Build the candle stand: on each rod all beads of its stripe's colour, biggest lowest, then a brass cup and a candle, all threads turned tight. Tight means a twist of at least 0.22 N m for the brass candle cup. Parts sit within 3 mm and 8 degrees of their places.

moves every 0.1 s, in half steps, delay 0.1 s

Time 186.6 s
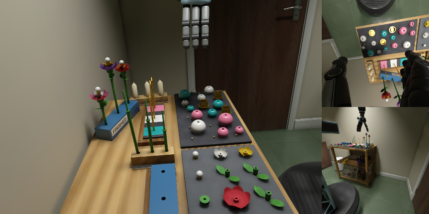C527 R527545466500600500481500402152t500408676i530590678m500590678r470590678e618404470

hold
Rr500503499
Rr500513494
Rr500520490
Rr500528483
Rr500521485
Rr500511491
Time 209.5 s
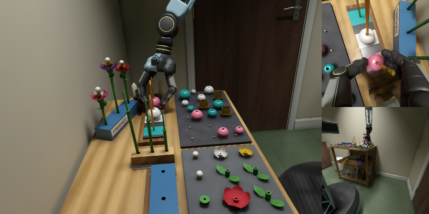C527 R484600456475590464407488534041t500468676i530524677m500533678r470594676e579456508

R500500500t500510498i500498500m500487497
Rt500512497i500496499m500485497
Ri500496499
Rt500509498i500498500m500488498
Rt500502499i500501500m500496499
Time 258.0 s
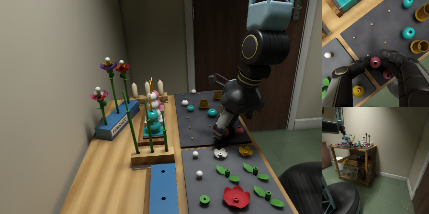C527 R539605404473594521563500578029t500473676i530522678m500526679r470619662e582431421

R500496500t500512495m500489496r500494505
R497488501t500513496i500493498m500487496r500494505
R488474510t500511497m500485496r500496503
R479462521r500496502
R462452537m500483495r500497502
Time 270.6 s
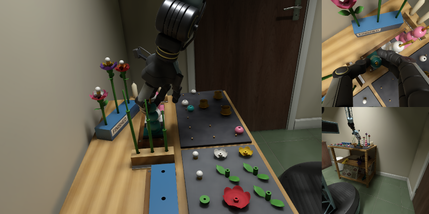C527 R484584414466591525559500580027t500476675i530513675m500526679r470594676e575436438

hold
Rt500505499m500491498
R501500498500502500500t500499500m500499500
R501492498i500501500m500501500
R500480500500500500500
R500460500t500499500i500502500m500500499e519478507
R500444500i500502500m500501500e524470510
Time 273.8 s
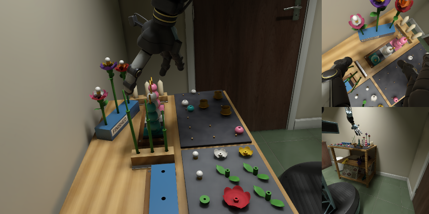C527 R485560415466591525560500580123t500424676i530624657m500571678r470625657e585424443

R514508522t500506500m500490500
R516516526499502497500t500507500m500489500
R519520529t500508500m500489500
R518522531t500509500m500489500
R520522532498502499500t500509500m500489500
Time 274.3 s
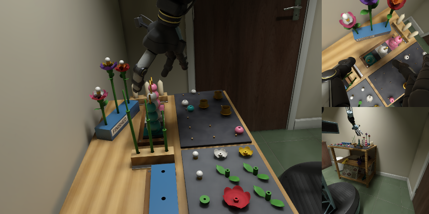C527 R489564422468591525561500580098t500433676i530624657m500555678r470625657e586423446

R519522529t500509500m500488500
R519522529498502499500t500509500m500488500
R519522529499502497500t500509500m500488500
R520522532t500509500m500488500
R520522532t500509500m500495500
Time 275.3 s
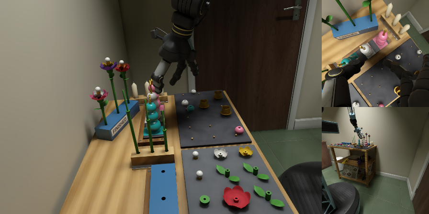C527 R499576437471593524563500578047t500461676i530624657m500532678r470625657e586423451

R518522531498502499500t500505499i500495504m500489498r500495504
R520522532t500503500i500501500m500501500r500501500
R520522532498502499500t500503500i500501499m500500501r500501499
R519522529499502497500t500503500i500503498m500506501r500503498
R519522529
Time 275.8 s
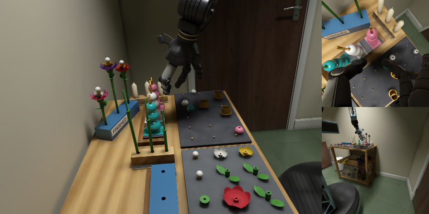C527 R504582445472593523564500577040t500465676i530624657m500529678r470624657e586424453

R518522531
R519522529498502499500
R519522529
R520522532498502499500
R521522530
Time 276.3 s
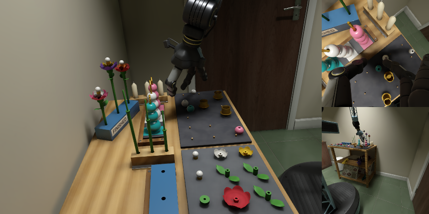C527 R508588454473594523565500576041t500466676i530625657m500531678r470625657e585425455

R519522529501502498500
R517522529499502497500
R514520525
R514516522500502500500
R510514512
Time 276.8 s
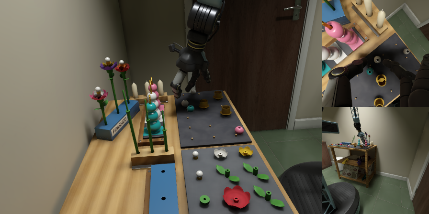C527 R513594461474594522566500575041t500466676i530625657m500531678r470625657e583426457

R504510504
R503508504
R501506503
R500506500
hold
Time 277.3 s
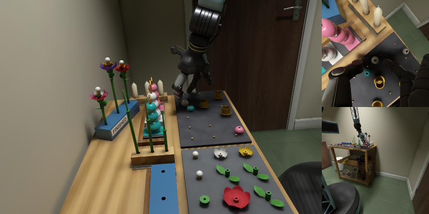C527 R513596461474594523566500575041t500466676i530625657m500531678r470625657e582427456

hold
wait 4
R503520499t500503500m500497500e487512485
R503540499t500506500m500493500e475526474
R501546498t500510500m500490500e471530472
R500536500t500511500m500489500e476526477
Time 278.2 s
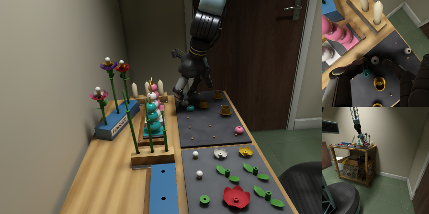C527 R514602461474594523566500575034t500470676i530625657m500527678r470625657e578432452

R502520501t500503500i500499501m500495499r500499501e486516484
R500508500i500499500m500499500r500499500e495506493
Rt500503499m500494498e499502497
Rt500509497i500496503m500486495r500496503
Rt500514495i500495504m500479492r500495504
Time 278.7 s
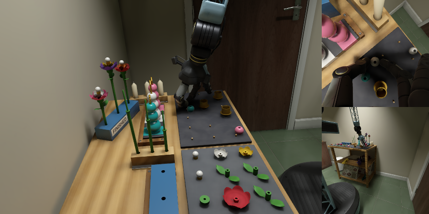C527 R514605461474594523566500575022t500475676i530620661m500521678r470620661e576434450

Rt500514495i500494505r500494505
Ri500495504m500481493r500495504
Ri500496503r500496502
R500496500r500497502
R500488500i500497502r500497502
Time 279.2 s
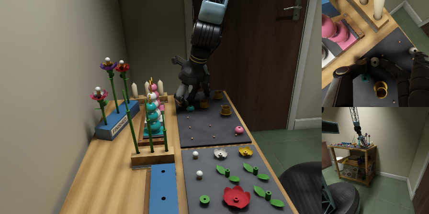C527 R514605461474594523566500575019t500476675i530610669m500520677r470609669e576434450

R496474496r500494504
R490460488r500496503
R479442479
R472428471i500499501r500500499
R465420463r500502498
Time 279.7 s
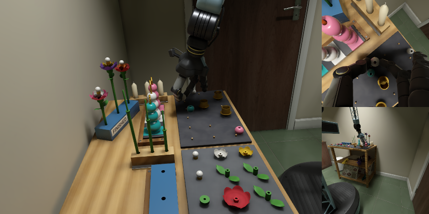C527 R510593457474594523566500575019t500476675i530608670m500520677r470605672e582427455

R463418457i500499500r500501499
R460416455r500495502
R460416455
R459416457
R459422457r500494503e515484496
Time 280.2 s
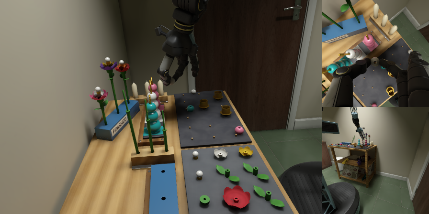C527 R500571445474594523566500575019t500476675i530602674m500520677r470600674e590421459

R458434455e507492490
R459450453e495502487
R461472456e487512487
R464486464e482514487
R475496474
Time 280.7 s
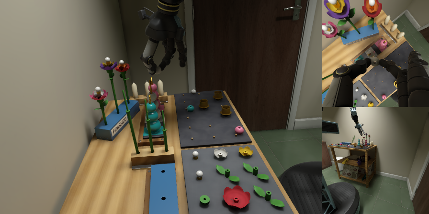C527 R490559434475594523566500575019t500476675i530601674m500520677r470596676e589421456

R486500484
R495502493
R496500498
hold
hold
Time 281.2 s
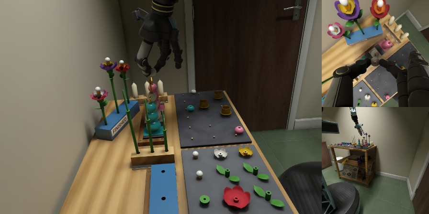C527 R487560432474594523566500575019t500476675i530601674m500520677r470596676e587423455

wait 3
R496502503
R494506508
R489510513
R487512513
R490514511
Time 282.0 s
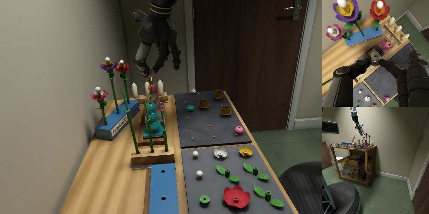C527 R485561434474594523566500575019t500476675i530601674m500520677r470596676e585424456

R495518506
R498518504
R500522500
R500532500
R500544500
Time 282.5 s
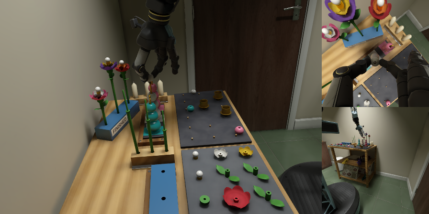C527 R484567434474594523566500575019t500476675i530601674m500520677r470596676e582427456

R500548500
R501544498
R502530501
R502516501
hold
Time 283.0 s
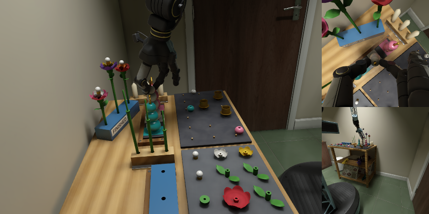C527 R484577435475594523566500575019t500476675i530601674m500520677r470596676e578432455

hold
hold
Rt500510497i500505497m500486495r500499500
R500498500500502500500t500503499i500502499m500495499
R505496498t500499500i500501500m500501500r500501500
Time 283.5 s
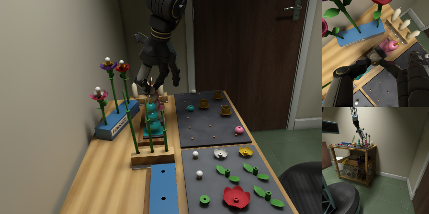C527 R484577435475594523567500574020t500476675i530602674m500520678r470595676e578432454

R514494494500502500500i500499500r500501500
R534496486500506500500t500499500
R551500478502510501500m500501500e520476465
R570512468502514501500t500496500i500508495m500505500r500509495e522476451
R584522461504516502500t500493500i500514491m500509500r500517490
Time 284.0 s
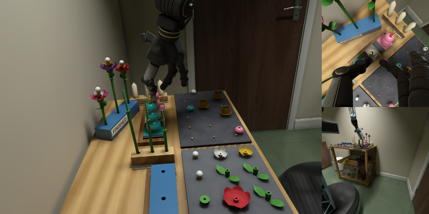C527 R495577430475594525572500570024t500474676i530602673m500522678r470597675e582427448

R591526460504518502500t500492500i500516489m500509500r500522486
R591526460504520502500t500495500i500514490r500517488
R591526460502520501500i500511491r500512491
R592528458503520499500t500499500r500507494
R592528458504518500500r500505496
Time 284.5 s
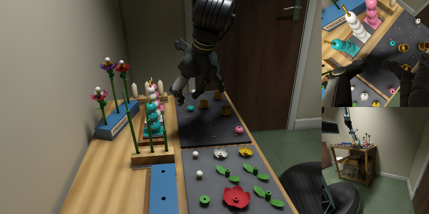C527 R519584420478593531583501556040t500467676i530623659m500531678r470622659e587423433

R592528458504518500500i500502498
R591528460504518500500
R591528460503520499500e513502442
R586528462502518501500e510506443
R575526466502516501500e506508452
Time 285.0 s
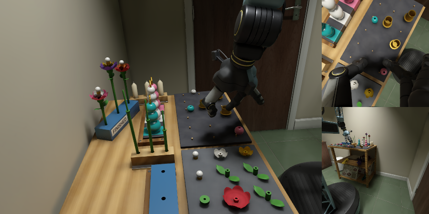C527 R543591410483591537591500542040t500467676i530624657m500531678r470625657e591424418

R556522477503512499500
R537520485501508498500
R518514491
R506508496
hold
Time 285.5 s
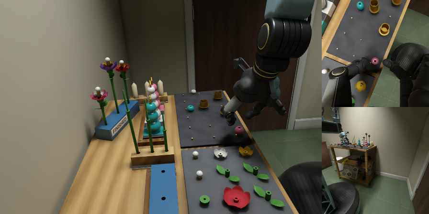C527 R552596406485591539593500536040t500467676i530624657m500531678r470625657e591426412

hold
hold
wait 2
R501520503t500503500m500497500
R501540503t500507500m500494500
R499548502t500510500m500491500
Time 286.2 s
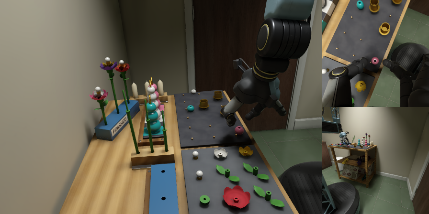C527 R552599406485591539593500536038t500468676i530624657m500530678r470625657e588429410

R500538500t500511500m500489500
R502522501t500503499i500499501m500495499r500499501
R500508500t500500501i500501500m500500501r500499500
Rt500504499i500499501m500494498r500499501
Rt500510497i500494505m500486495r500495504
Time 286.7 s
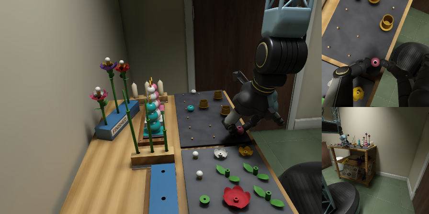C527 R552605406485591539593500536023t500475676i530625657m500523678r470623658e585433407

Rt500514495i500491508m500479492r500493506
Ri500491507r500493506
Rt500513495i500494505r500492506
Ri500494504r500492506
R501496503r500492506
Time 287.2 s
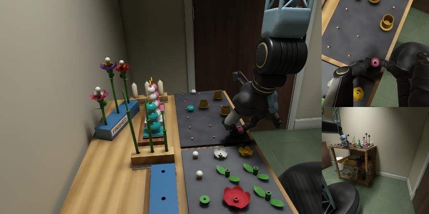C527 R551605406485591539593500536019t500477675i530613667m500521677r470615665e585433407

R498488504i500497502r500492505
R489476508
R477466515
R457458528r500495503
R443452539r500494503
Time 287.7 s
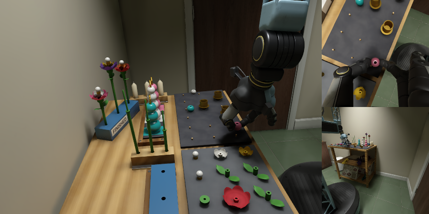C527 R548600408485591539593500536019t500477675i530605672m500521677r470605671e587428414

R430448548
R423448551
R421448552r500496502
R421448552502500501500e504488546
R422448555e504490542
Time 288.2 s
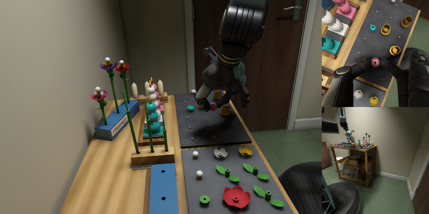C527 R529586421486591539593500536019t500477675i530605672m500521677r470598675e587424429

R421448552e501492543
R420448554e498494544
R421450552e497498541
R423450551e497502538
R423450551e493504537
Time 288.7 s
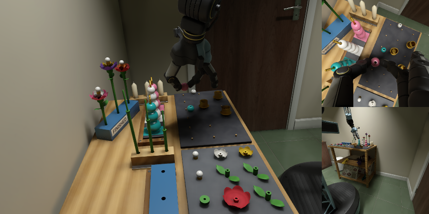C527 R508573434486591539593499536019t500477675i530605672m500521677r470596676e587423440

R425458552e489508532
R429468549
R438482541
R450492533
R466498523
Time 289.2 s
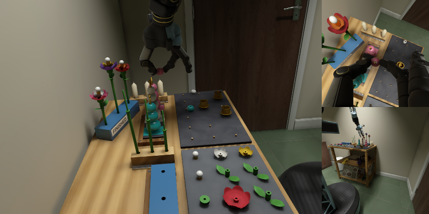C527 R490564446486591539593499536019t500477675i530605672m500521677r470596676e582427448

R480498513
R491500505
R496500503
hold
hold
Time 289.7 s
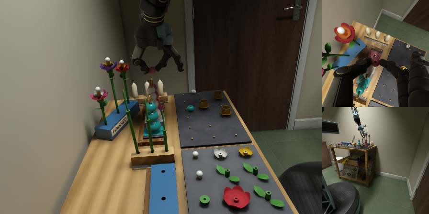C527 R485564449485591539593500536019t500477675i530605672m500521677r470596676e581428449

hold
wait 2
R498502508
R495506515
R491510522
R491514522
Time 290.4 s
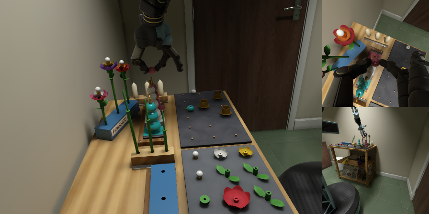C527 R485565452485591540593500536019t500477675i530605672m500521677r470596676e580429450

R494516517
R496518507
R499522502
R500526500
R500532500
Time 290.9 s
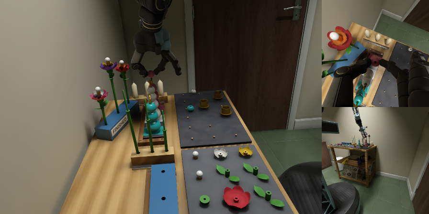C527 R484571454485591539593500536019t500477675i530605672m500521677r470596676e578432451

R500534500
R500528500
R502518501
R502506501
hold
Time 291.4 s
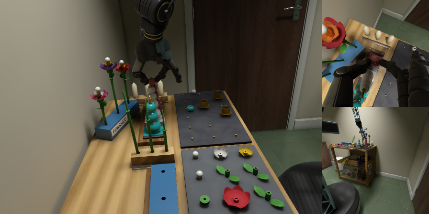C527 R484577454485591540593500536019t500477675i530606672m500521677r470596676e575435450

hold
Rt500507498i500501499m500490497
R500498500t500499500i500501500m500499500
R500486500i500501500m500501500
R500470500t500499500
R502446501e524472501
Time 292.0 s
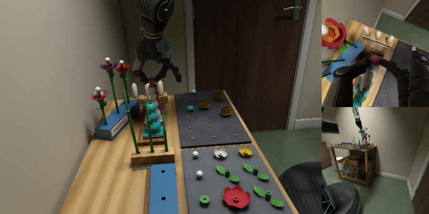C527 R484574454485591540593500536023t500475676i530606672m500523678r470596676e576433451

R504430502500498500500t500499500m500501500e534464503
R510436498498492499500t500495500i500502499m500505500r500502499e538462510
R523460498496486498500t500490500i500508494m500509500r500515492e536464513
R536498495495476497500t500492500i500515489r500517490
R547532494493470496500t500495500m500504500r500516490
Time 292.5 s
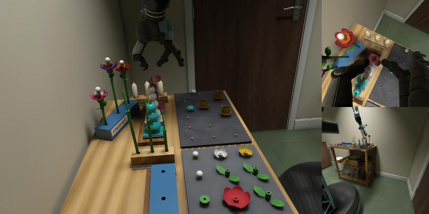C527 R488562453482592536589500545038t500468676i530612668m500530678r470608670e585424453

R555554492494464495500i500511492r500512491
R557560493494462495500i500507494r500511491
R558560491492462494500r500509493
R559562493492464494500
R559564493492464494500
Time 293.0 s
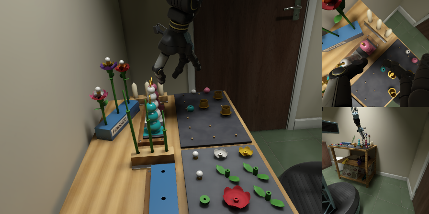C527 R503578451476594523569499572041t500467676i530624658m500531678r470624658e588422459

R557562493494462495500i500501499r500501499
R555560494495464493500
R550556494495468493500
R540548495496476494500
R529538496497482496500i500502498
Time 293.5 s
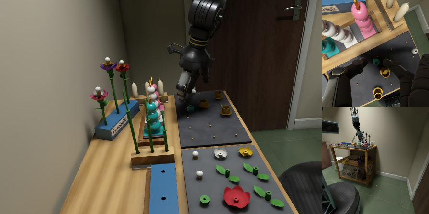C527 R516593449476596512544500590041t500466676i530623658m500531678r470623659e585425462

R514524498
R504512500
hold
hold
R500500500
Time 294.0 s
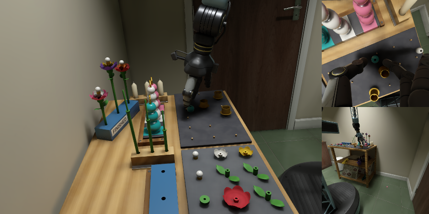C527 R518596449476597510541500591041t500466676i530623659m500531678r470623659e583427462

hold
hold
hold
hold
hold
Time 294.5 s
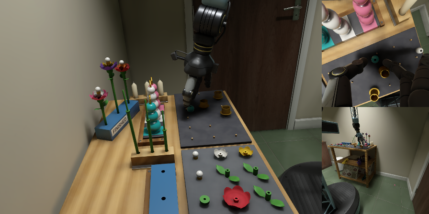C527 R518597449476597510541500591041t500466676i530623659m500531678r470623659e583427462

hold
hold
R500518500t500502500i500502498m500498500e488510483
R501538498t500505500m500494500e475522470
R500544496t500509500m500491500e471526468
